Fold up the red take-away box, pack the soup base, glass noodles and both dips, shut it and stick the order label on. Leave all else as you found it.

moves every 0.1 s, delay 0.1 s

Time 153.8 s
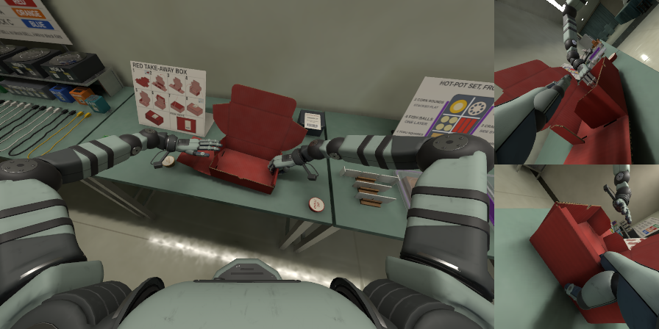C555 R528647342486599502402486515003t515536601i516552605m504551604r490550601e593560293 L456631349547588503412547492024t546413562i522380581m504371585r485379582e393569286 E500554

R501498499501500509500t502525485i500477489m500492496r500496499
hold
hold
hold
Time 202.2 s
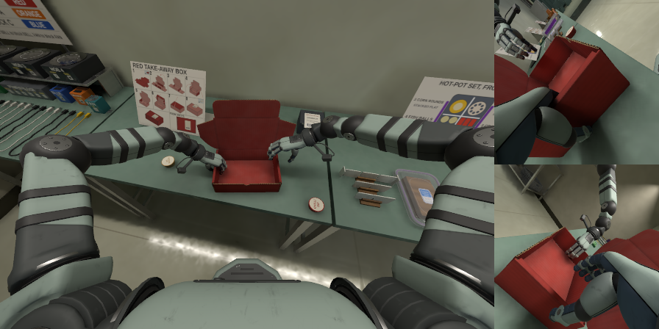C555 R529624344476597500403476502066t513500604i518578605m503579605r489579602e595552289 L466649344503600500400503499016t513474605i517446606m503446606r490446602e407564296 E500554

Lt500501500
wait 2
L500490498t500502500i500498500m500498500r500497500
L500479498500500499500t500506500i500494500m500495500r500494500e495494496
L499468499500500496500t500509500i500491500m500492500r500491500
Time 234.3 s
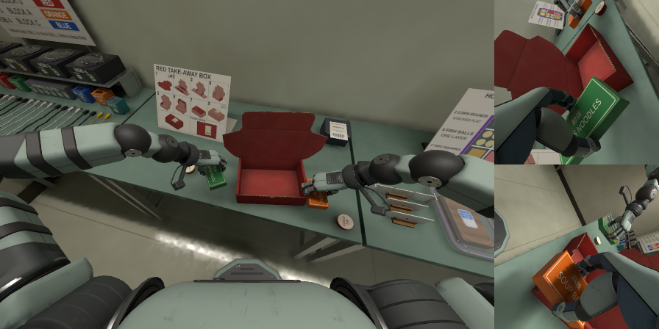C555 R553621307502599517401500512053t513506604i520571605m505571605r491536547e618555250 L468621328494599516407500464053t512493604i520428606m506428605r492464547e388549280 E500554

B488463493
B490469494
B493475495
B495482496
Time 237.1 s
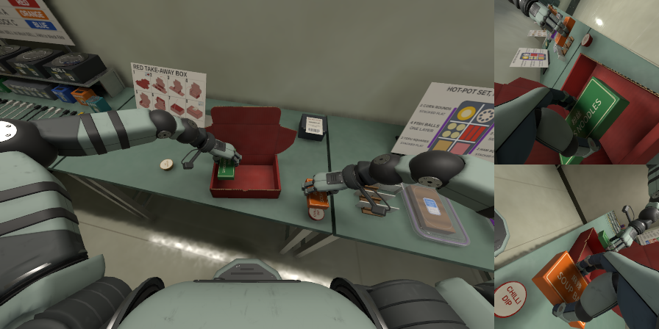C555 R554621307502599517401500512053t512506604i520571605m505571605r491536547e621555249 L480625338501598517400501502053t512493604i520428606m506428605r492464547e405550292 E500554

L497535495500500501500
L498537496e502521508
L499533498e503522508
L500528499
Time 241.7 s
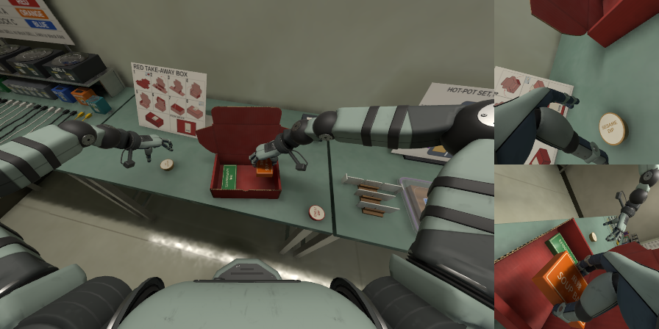C555 R513624337501598518400501502053t512506604i520571605m505571605r491536547e586542291 L409630355489599512428500431080t513509604i520416606m505413605r492466555e382560269 E500554

hold
hold
hold
hold
R502499499 L502500499
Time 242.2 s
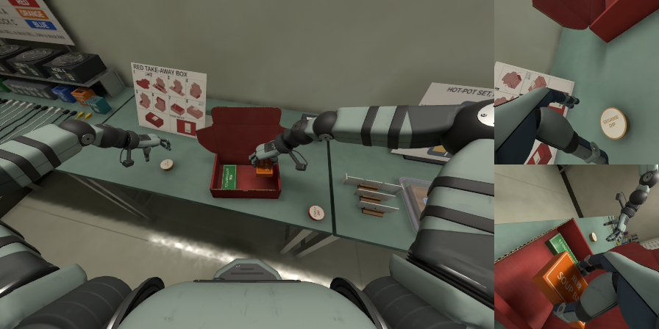C555 R513624338501598518400501502053t512506604i520571605m505571605r491536547e585542291 L408630355488599512428500431080t513509604i520416606m505413605r492466555e382560269 E500554

R502500499
R502499499 L502499499
L502498499
hold
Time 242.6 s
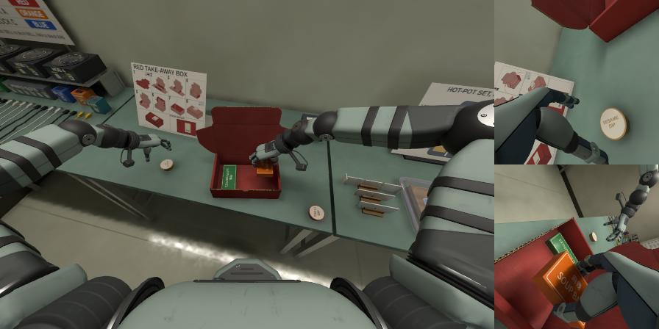C555 R513624338501598518400501501053t512506604i520571605m505571605r491536547e586542291 L409631355488599512428500431080t513509604i520416606m505413605r492466555e382560270 E500554

R501499499
R500508500 L501509498
R500524501 L502527496
R499536501 L502537495
R500537500 L502533496
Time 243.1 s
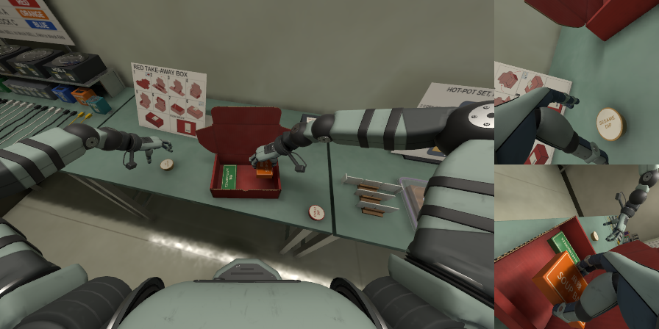C555 R513626338501598518400501501053t512506604i520571605m505571605r491536547e585544293 L409633355488598512428500431080t513509604i520416606m505413605r492466555e382561271 E500554

R501533499 L501526498
R501527498 L501523498
R501522498 L501517498
R501519498
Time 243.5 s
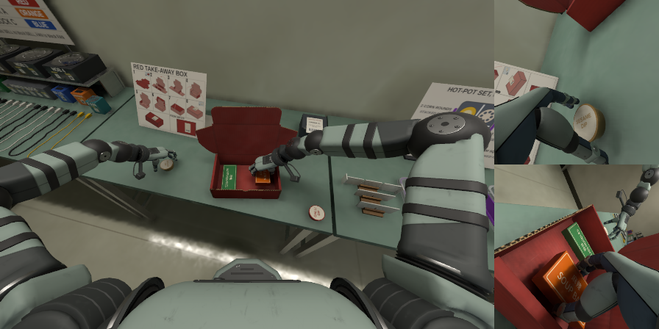C555 R513643338501598517400500502053t512506604i520571605m505571605r491536547e583552297 L410648354488599512428500431080t513509604i520416606m505413605r492466555e383566272 E500554

R501513499
R501506499 L501499499
L501499499
hold
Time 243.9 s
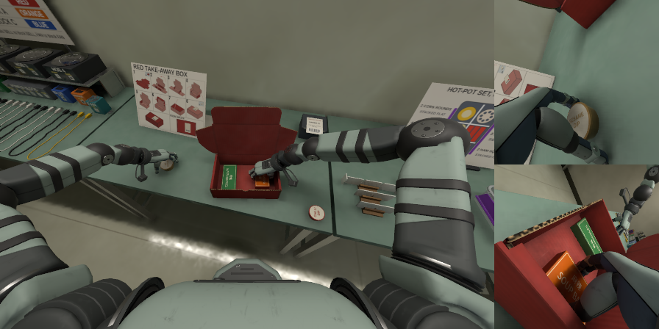C555 R513649338501598518400500502053t512506604i520571605m505571605r491536547e582556299 L410651354488599512428500431080t513509604i520416606m505413605r492466555e383567273 E500554

hold
Rt500511500i500495500m500495500 Lt500495501i500499500m500503500
Rt500501500i500500501m500500501 Lt500493501i500501499m500505500
Rt500499500i500501500m500501500 Lm500505500
Lt500496500i500502499m500505500
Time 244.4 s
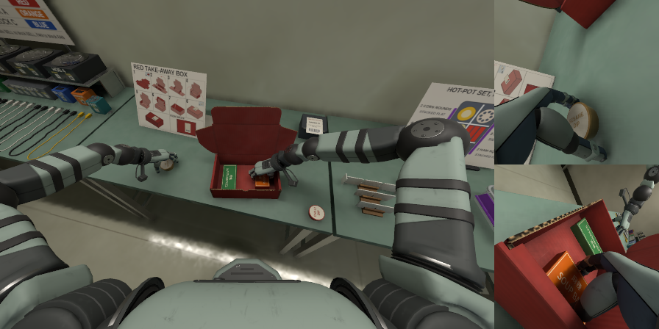C555 R513649338500598518400500502055t512504604i520572606m505572606r491536547e582556299 L410651354488599512428500431073t513503605i520418606m505417605r492466555e383567273 E500554

Rt500499500i500501500m500501500 Lt499497500i500504500m500505500
Ri500501500m500501500 Lt499497500i500505500m500505500
Rt500495500i500505500m500505500 Lt500497500i500505500m500505500
Ri500505500m500506500r500499504 Lt500497500i500504500m500505500
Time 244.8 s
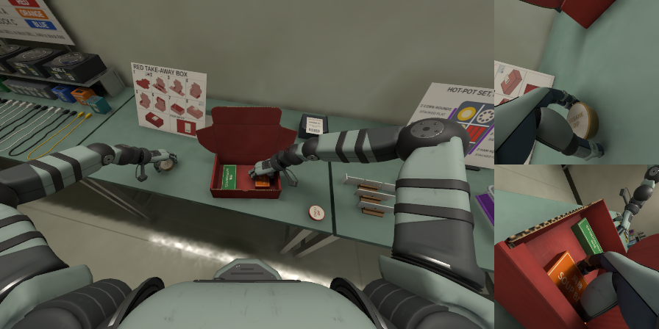C555 R513649338501598518400500502058t512503604i520574606m505574605r491536547e582556299 L410651354488599512428500431064t512499605i520422605m505423605r492466555e383567273 E500554

Rt500497500m500504500 Lt500497500i500505500m500505500
Rr500499504 Lt500497500i500505500m500505500
Rt500501500r500499504 Li500505500m500505500
Rr500499504 Lt500497500i500505500m500505500
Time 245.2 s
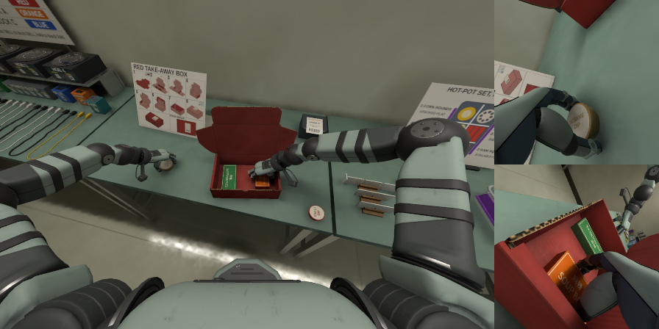C555 R513649338501598518400500502067t512499604i520578606m505578605r491535551e582556299 L410651354488599512428500431055t513496605i520428605m505429605r492466555e383567273 E500554

Rr500499504 Li500505500m500505500
Lt500497500i500505500m500505500
Lt500502500i500505500m501500500
Lt500498500i500501500m500502500
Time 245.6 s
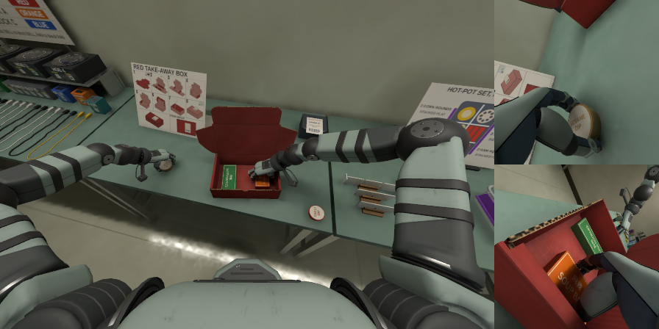C555 R513649338501598518400500502066t512500604i520578606m505578605r491534555e582556299 L410651354488599512428500431049t513495605i520433605m505433606r492466555e383567273 E500554

Lt500488500i500503500m500505499r500500499
Lt501479498i500507499m500509498r500500497
Lt501479498i499509499m500510498
Lt501480497i499511498m500512497
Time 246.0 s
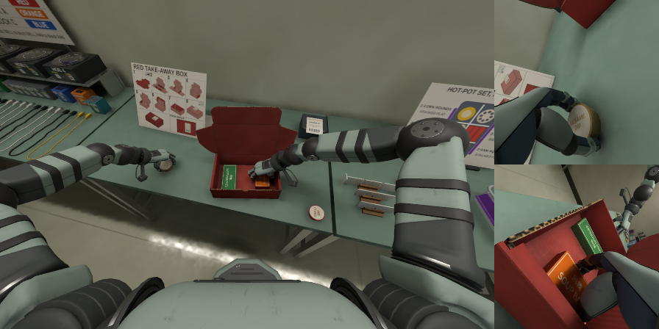C555 R513649338501598518400500502066t512500604i520578606m505578605r491534555e582556299 L410651354488599512428500431046t513492605i520434606m505433606r492466553e383567273 E500554

Li499512498m500513497r500500498
Lr500500498
Lt501480498r500500498
R501488499t500497500i500503500m500503500 L501487499
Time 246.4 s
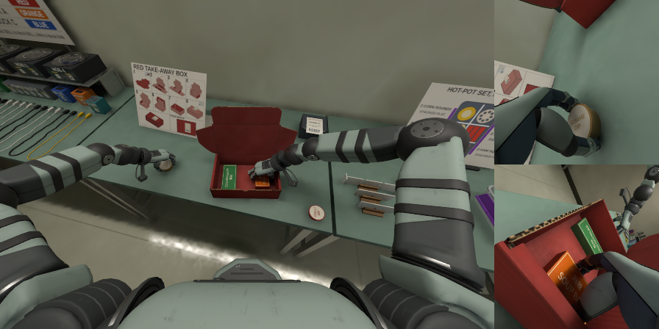C555 R513649338501598518400500502066t512500604i520578606m505578605r491534555e582556299 L410651354488599512428500431046t513493604i520435605m506434606r492466551e383567273 E500554

R501468499t500494500i500507500m500507500 L502466499i498510498m499511497r500500498e497490493
R501453499t500492500i500508500m500508500 L510453495501501500500
R501448498 L521455487500502500500
R507454493500501500500e512477483 L532464481500503500500t502479497r500499499
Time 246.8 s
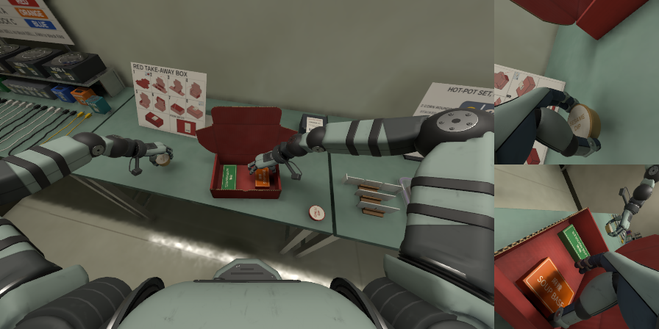C555 R513635338501598518400500502081t512493604i520586605m505585605r491534555e583549295 L412637353488598513427500431046t513493604i520435605m505434605r492466549e382563270 E500554

R518467485499502500500 L538472478500504500500
R529482478499503501500 L542476477500505500500
R536496472500503500500 L544476476500505500500
R540504468500504500500 L545478477499505500500t500479497r500499499
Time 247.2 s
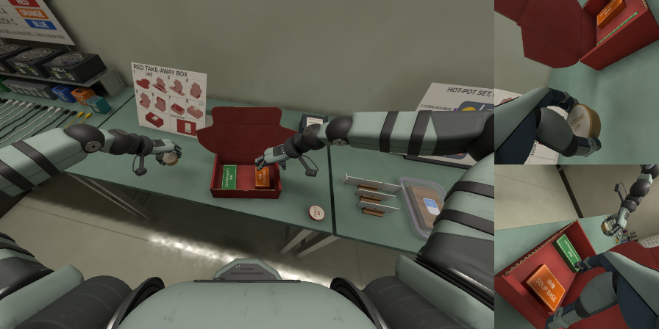C555 R521623332501598517400500505081t512492604i520585606m505587605r491534555e592541286 L428626344489598514423500436046t513493604i520435605m505434605r492465548e380558266 E500554

R540506467500504500500 L545480479499505500500
R540507468500504500500 L548483483500506500500
R540507468500504500500 L550486487500506500500e516487520
R541506467499504500500 L552491492500506499500
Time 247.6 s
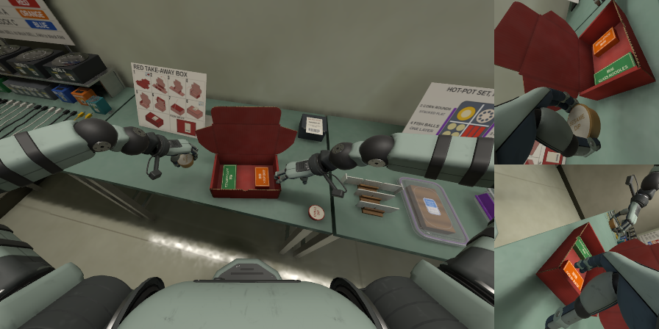C555 R538626319502598518401500511081t512492604i520585606m505587605r491534555e607543272 L447618336490598514418500442046t513493604i520435605m505434605r492464547e383552269 E500554

R541506467499504500500e534530450 L553497498500506499500
R536506470500504499500e529539452 L548501503500506500500
R530505475500503499500 L540503506500505500500
R526504478500503499500 L533505507500504499500
